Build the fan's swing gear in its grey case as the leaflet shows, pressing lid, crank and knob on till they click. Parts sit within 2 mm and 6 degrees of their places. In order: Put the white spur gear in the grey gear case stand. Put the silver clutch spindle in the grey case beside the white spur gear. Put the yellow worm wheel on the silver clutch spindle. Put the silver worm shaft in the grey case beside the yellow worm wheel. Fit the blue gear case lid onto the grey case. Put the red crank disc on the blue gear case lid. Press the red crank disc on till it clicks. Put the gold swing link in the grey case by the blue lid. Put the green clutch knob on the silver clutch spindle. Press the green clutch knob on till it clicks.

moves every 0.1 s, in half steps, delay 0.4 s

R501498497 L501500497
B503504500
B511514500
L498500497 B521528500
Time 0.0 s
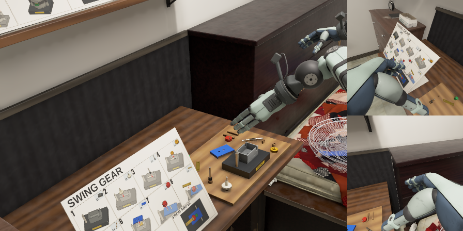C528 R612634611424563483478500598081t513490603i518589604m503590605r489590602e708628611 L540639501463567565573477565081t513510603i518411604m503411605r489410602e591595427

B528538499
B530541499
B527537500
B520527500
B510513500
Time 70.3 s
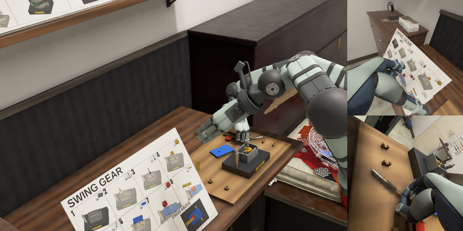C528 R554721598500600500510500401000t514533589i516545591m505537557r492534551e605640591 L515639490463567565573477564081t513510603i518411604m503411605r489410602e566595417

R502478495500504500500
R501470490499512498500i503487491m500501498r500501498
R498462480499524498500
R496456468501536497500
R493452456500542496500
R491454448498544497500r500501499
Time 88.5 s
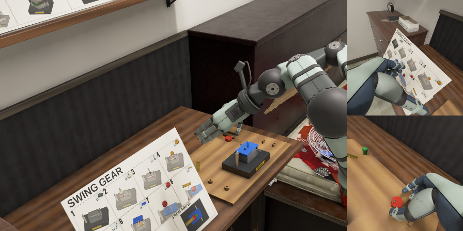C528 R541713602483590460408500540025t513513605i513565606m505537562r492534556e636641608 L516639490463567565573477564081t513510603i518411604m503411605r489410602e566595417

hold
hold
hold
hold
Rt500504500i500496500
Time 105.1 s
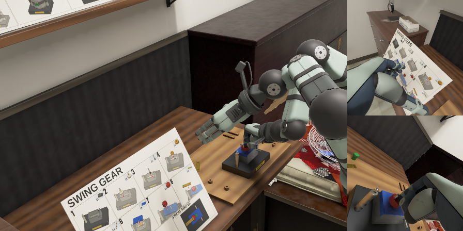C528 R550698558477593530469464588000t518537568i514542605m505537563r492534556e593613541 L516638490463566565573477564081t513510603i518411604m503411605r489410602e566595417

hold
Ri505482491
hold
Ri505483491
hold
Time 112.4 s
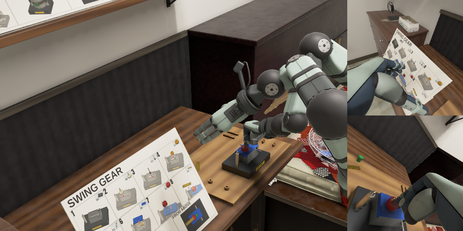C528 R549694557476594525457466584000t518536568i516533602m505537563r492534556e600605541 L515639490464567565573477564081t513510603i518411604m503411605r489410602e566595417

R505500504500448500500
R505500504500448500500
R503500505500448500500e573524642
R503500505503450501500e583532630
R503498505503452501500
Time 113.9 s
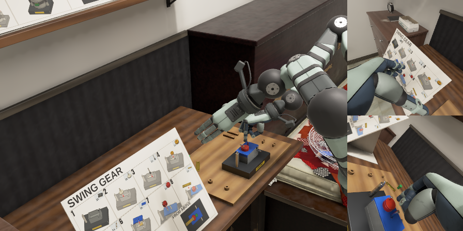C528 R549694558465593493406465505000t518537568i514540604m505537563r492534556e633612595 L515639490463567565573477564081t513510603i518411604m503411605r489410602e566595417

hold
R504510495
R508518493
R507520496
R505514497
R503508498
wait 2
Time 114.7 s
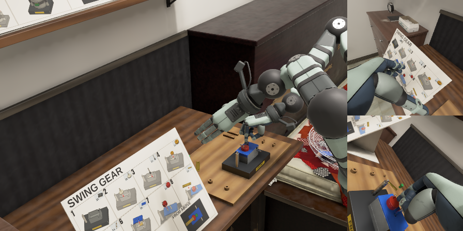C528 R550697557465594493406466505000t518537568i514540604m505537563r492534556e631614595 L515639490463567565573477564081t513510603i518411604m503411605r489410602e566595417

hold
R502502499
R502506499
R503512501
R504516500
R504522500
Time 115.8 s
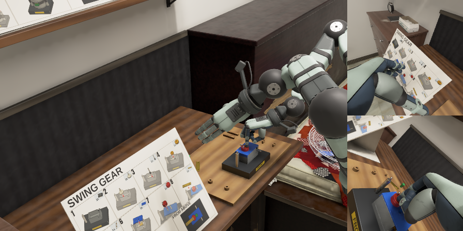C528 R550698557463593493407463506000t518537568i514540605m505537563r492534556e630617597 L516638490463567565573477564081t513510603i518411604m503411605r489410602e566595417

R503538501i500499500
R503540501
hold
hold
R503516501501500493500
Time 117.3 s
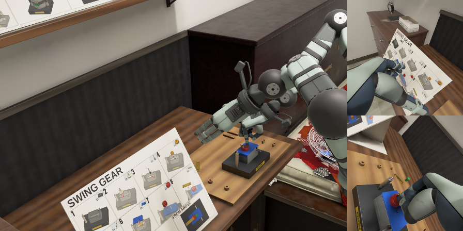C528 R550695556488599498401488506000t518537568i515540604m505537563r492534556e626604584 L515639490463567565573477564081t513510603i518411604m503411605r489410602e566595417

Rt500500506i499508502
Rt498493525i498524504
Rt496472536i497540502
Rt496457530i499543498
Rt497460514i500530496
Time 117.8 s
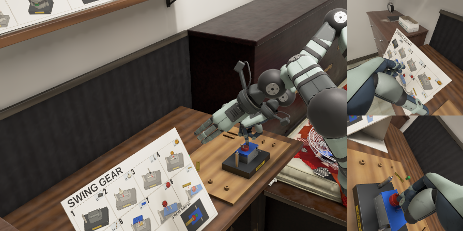C528 R551695557488599498401488506000t518537568i515540604m505537563r492534556e626603583 L515639490463567565573477564081t513510603i518411604m503411605r489410602e566595417

Rt499474501
Rt499488497i500506498
hold
hold
Rt500499500
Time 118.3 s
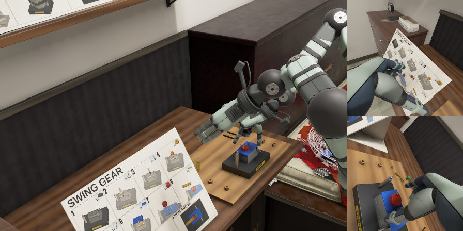C528 R551696557488599498401488506055t513495605i513587605m505537563r492534556e626603583 L515639490463567565573477564081t513510603i518411604m503411605r489410602e566595417

hold
hold
hold
R497496499t500501500i500499500
R479478500501500497500t500504501i500496501
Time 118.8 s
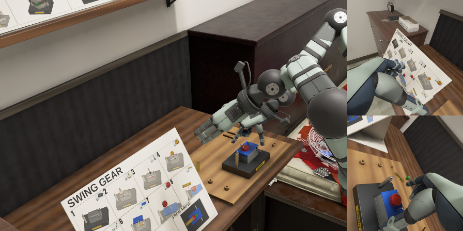C528 R551696557488599498401488506061t513489603i513588604m505537563r492534556e626603583 L515639490463567565573477564081t513510603i518411604m503411605r489410602e566595417

R454462501t500507501i500493500
R426468498502500495500t500509499i500492495
R405490499502500495500t500510494i500491491
R394512500502500495500t500511489i500491487
R397528501502500495500t500511488i500491490
R406546500502500495500t500510491i501491494
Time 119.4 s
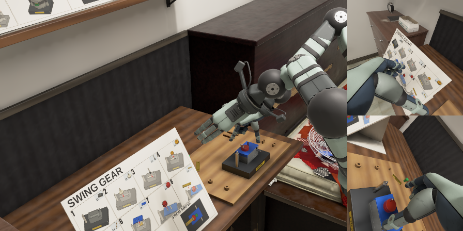C528 R544691557490599498401490506052t513494604i513581606m505537563r492534556e622602579 L515639490463567565573477564081t513510603i518411604m503411605r489410602e566595417

R418558501502502495500t500510495i501490498
R436568501502502495500t501510498i501495499
R457570501501500497500t501505500i501495500
R476564502i500496500
R489552501500500500500
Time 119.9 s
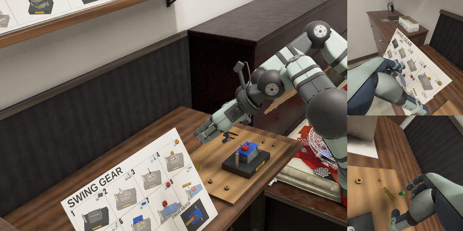C528 R518698557497600499400497506028t513511591i513566592m505537563r492534556e601615570 L515639490463567565573477564081t513510603i518411604m503411605r489410602e566595417

R498530501i500498500
Rt500503499
Rt499501499i500498499m500500499r500500499
Rt500501500i500499500r499500500
hold
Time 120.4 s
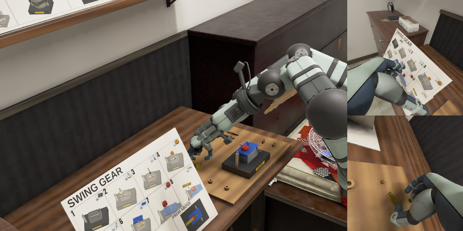C528 R509714557500600500400500507017t514518591i514558591m505537563r492534556e592627567 L515639490463567565573477564081t513510603i518411604m503411605r489410602e566595417

Rt500503499i500498499r500500499
Rt500502500i500501500m500500501r501500500
R504496503
Rr500500501
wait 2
R495516503
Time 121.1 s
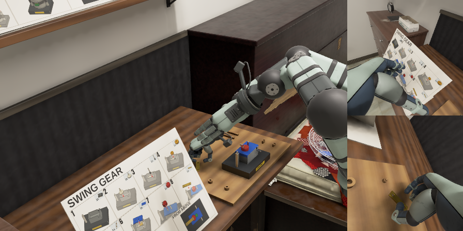C528 R509714557499600500400499507013t514521590i514557591m505537562r492534555e592627567 L515639490463567565573477564081t513510603i518411604m503411605r489410602e566595417

R488532507
R491534505
R497524504
hold
R504502500
hold
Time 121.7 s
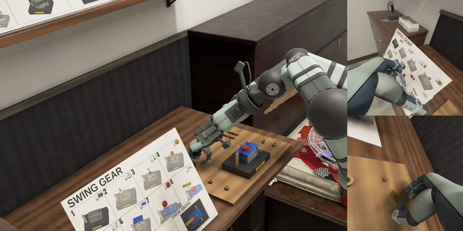C528 R507718558500600500400500507014t514521591i514558591m505537563r492534556e590631566 L515639490463567565573477564081t513510603i518411604m503411605r489410602e566595417

R503500501
hold
hold
R503500501
hold
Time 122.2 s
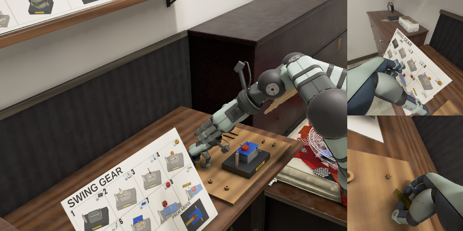C528 R507721558499600500400499507014t514521591i514558591m505537563r492534556e590632566 L515639490463567565573477564081t513510603i518411604m503411605r489410602e566595417

R503500501
R502500499
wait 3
Rt501504500i500497500
R503500501t501505500i501495500
hold
Ri500495500
R503502501i500496500
Rt500501500i500496500
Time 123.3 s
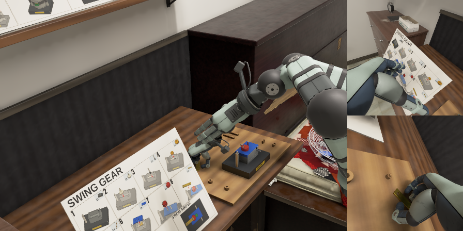C528 R507721558499600500400499507012t514523590i514557591m505537563r492534556e590633566 L515639490463567565573477564081t513510603i518411604m503411605r489410602e566595417

R503500501t500502500i501496500
Rt500503500i501496500
Rt500499500i500500501
Rt500501499i500498499m500500498r500500499
Rt500502498i500497498m500500497r500500497
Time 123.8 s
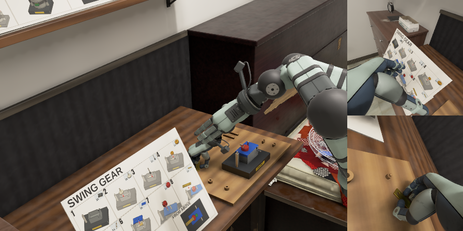C528 R507721558499600500400499507005t515526590i515551591m505537563r492534556e590633566 L515639490463567565573477564081t513510603i518411604m503411605r489410602e566595417

Rt500504498i500496498
Rm500500497
Rm500500497r500500498
Rr500500498
Rm500500497r500500498
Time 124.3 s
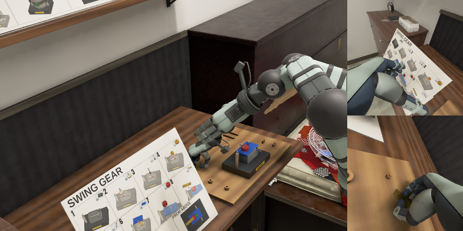C528 R507721558499600500400499507004t515526590i515549591m505537560r492534553e590633566 L515639490463567565573477564081t513510603i518411604m503411605r489410602e566595417

hold
R503496501m500500497r500500498
R504490500
R509476500500504500500
R515462498500512500500t501504499m500501499r500501499
R532448496498522501500
R553436488497530499500
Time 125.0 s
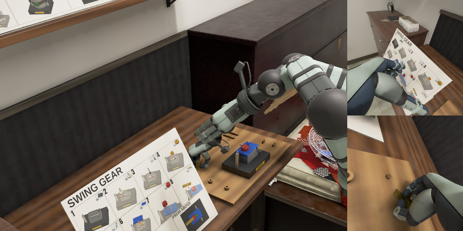C528 R507721558500600500400500507004t514526590i515549591m505537555r492534550e590632566 L515639490463567565573477564081t513510603i518411604m503411605r489410602e566595417

R573430486497536499500
R581430484497540499500
R585436484498540501500
R584444482498540501500
R581456484497536499500
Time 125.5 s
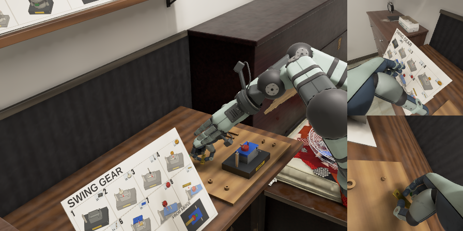C528 R515709557500600499403500524004t515526590i515549591m505538554r492535549e597618566 L515639490463567565573477564081t513510603i518411604m503411605r489410602e566595417

R574470486497532499500
R559490487497524499500
R539512492498514501500
R521518497500508500500
R509512500
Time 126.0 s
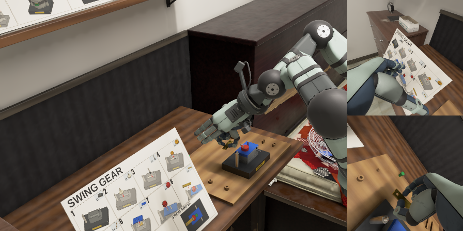C528 R536695552498600497417500555004t515526590i515549591m505538554r492535549e607603562 L515639490463567565573477564081t513510603i518411604m503411605r489410602e566595417

hold
hold
hold
R503500501497500499500
R500502500494500494500
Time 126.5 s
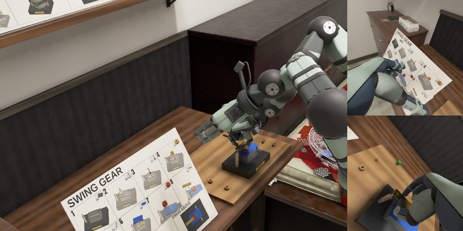C528 R543697551498600497423500564004t515526590i515549591m505538554r492535549e607602560 L515639490464567565573477564081t513510603i518411604m503411605r489410602e566595417

R498506501494500494500
R500508500
R503510501
R503510501
R502508499
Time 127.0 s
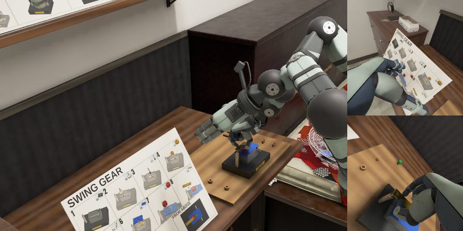C528 R543697550500600495423504564004t515526590i515549591m505538554r492535549e606603561 L515639490463567565573477564081t513510603i518411604m503411605r489410602e566595417

R502508499
R503506501
hold
R503500501
hold
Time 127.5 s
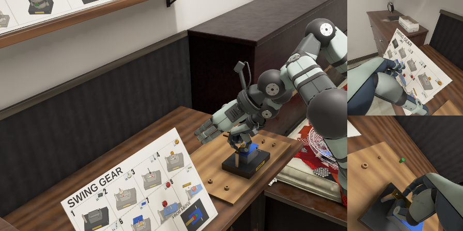C528 R542700550501600494423504564004t515527590i515549591m505538554r492535549e605605561 L515639490463567565573477564081t513510603i518411604m503411605r489410602e566595417

hold
Rt500504500i500497501r500501499
Rt501498506i499506509m500499502
Rt500485513i497523514m500499504r500500502
Rt498470513i497535511m500499506r500499504
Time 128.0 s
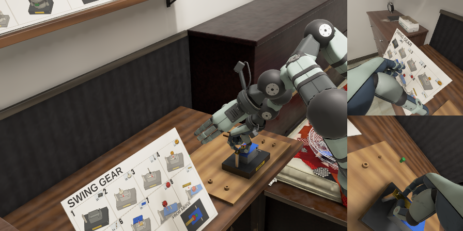C528 R542700551501600494423504563004t515526590i515549591m505538554r492535549e605605561 L515639490463567565573477564081t513510603i518411604m503411605r489410602e566595417

Rt498467507i499532503m500499506r500499505
Rt499478501i500518499m500500505r500499505
Rt499489499r500499504
Rt499495499i500503499
hold
hold
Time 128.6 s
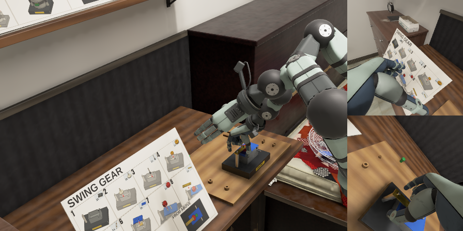C528 R542701551501600494423504563050t514497605i512584605m505536560r492535552e605605561 L515639490463567565573477564081t513510603i518411604m503411605r489410602e566595417

hold
hold
hold
hold
hold
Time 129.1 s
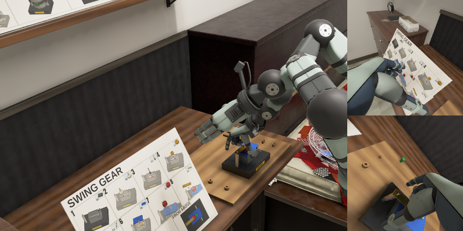C528 R542700551501600494423504563060t513490603i512589603m505537562r492534556e605605561 L515639490463567565573477564081t513510603i518411604m503411605r489410602e566595417

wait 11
R503496501502498499500i500499501
R498478501505486497500t500503501i500490502
R490456503509474495500t500507501i500486502
R475446509512464493500t500510501i500485501
R459448516517458493500t500511500i500489500e510492506
R442464524519452494500t500511500i500490500
R429482529522450494500t500511500i500489500
R424500529521448497500t500511500i500490500
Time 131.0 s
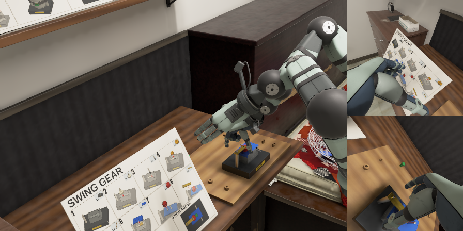C528 R540693551505600500414504550048t513496605i512576606m505537562r492534556e608602561 L515639490463567565573477564081t513510603i518411604m503411605r489410602e566595417

R424510529522448499500t500511500i500495500
R430522530522450502500t500509500i500497500
R432528529523450503500t500501500i501495499r500500499
R435536527522450506500i500499500r500500499
R439540525520450507500t500501500r499500500
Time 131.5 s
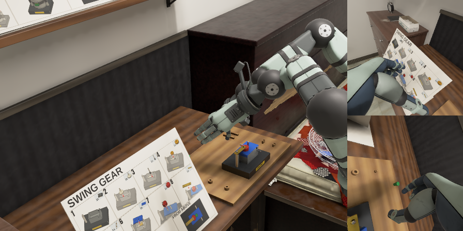C528 R521690559505598521400503508024t513512605i512561606m505537562r492534556e603606561 L515639490463567565573477564081t513510603i518411604m503411605r489410602e566595417

R448544522518454508500i500499500r500500501
R460544518515460510500t500507499i500494499m500500499r500500499
R474542515511470508500t500503500i500501500m500500501r501500500
R485538511507482505500i500502500
R495524503504492503500m500500501r500500501
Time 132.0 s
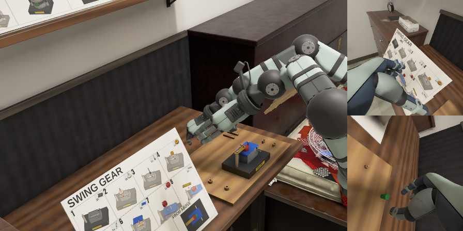C528 R504700567488592537406502465020t513516605i513560605m505537562r491534555e594619562 L515639490463567565573477564081t513510603i518411604m503411605r489410602e566595417

R500508500
hold
hold
R505516504498500501500
R506534506
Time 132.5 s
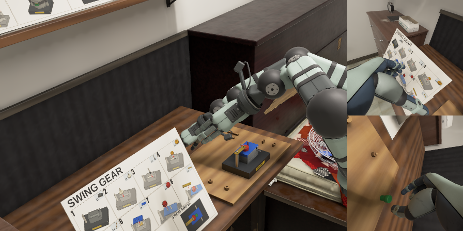C528 R499708569478589540413501451017t513518605i513560605m505537563r492534556e591627564 L515639490463567565573477564081t513510603i518411604m503411605r489410602e566595417

R506538506
R504528503
R503514501
hold
hold
hold
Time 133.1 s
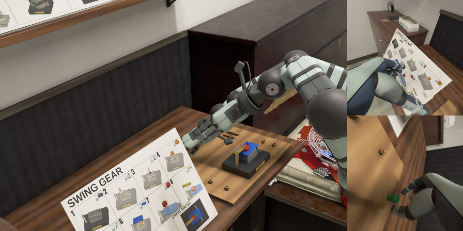C528 R499714569478589539413500451017t513518605i513560605m505537563r492534556e590631565 L515639490463567565573477564081t513510603i518411604m503411605r489410602e566595417

Rt500503500i500499500
Rt500506500i500496500
hold
Rt500505500i500496500
Rt500505500i500496500
Rt500505500i500496500
